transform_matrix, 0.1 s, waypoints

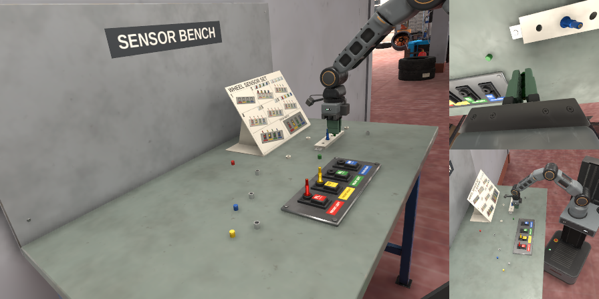R 221 -498 86, 0 0 -100, -90 -43 0, 8. Base. Camera 962 292 435, -34 -87 -34, -90 41 -13
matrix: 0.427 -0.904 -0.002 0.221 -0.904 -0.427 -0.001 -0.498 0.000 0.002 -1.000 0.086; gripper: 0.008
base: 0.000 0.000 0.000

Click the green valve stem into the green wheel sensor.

matrix: 0.429 -0.903 -0.005 0.259 -0.903 -0.429 -0.002 -0.461 -0.001 0.006 -1.000 0.086; gripper: 0.000
